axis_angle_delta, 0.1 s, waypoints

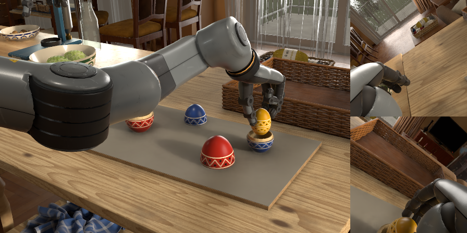R 615 -590 93, 8 -4 -100, 92 -39 9, 31, tips 17 23 123, 26 71 124, 6 70 125, -14 43 56. L 604 -60 298, 0 0 -100, -100 0 0, 96, tips 17 13 122, 29 -106 123, 6 -107 125, -18 -107 121. Base. Camera -239 -844 490, 81 43 -41, 45 -89 -5

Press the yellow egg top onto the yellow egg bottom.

right position: 0.1 0.0 -2.2; rotation: 0.87 0.47 0.13 0.9; gripper: 1.6; thumb: 0.1 1.4 -0.3; index: -0.1 -0.8 -0.2; middle: 0.0 -0.6 -0.2; ring: 0.0 0.0 0.0
left position: -0.1 0.0 0.0
base: 0.1 0.0 0.0
